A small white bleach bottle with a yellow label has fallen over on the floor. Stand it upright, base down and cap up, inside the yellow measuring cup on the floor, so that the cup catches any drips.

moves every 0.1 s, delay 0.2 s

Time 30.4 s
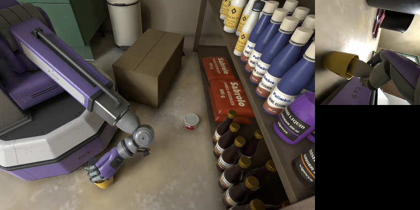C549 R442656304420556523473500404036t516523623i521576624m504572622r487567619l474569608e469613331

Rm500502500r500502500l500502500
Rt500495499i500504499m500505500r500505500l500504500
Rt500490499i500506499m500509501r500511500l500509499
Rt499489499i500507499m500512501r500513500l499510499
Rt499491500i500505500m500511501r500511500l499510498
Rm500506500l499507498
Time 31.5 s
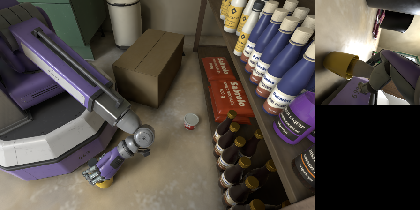C549 R444656303420556523473500404067t515508622i521588623m504590623r487588619l472588605e471613331

R532490491r500505500
R537485490t500497500m499500500
R535481490m500499500
R530477491
R521476494
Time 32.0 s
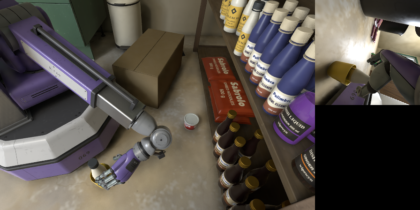C549 R460650299420556523473500404081t515500622i521595622m504596623r487596619l472595602e486609326

R511479497
R504485499
hold
R500498500
hold
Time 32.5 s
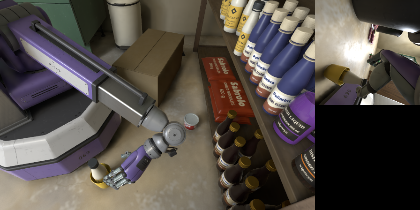C549 R466641297420556523473501404081t515499622i521595622m504596623r487596619l472595602e491602324

hold
hold
hold
hold
hold
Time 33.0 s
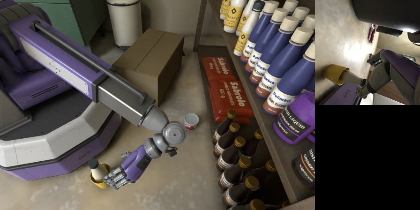C549 R466641297420556523473500404081t515499622i521595622m504596623r487596619l472595602e491602324

hold
hold
hold
hold
hold
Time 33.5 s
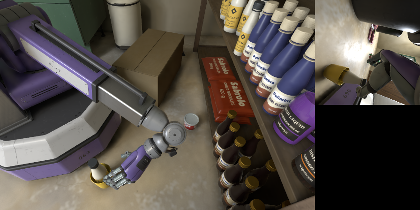C549 R466641297420556523473500404081t515499622i521595622m504596623r487596619l472595602e491602324

done
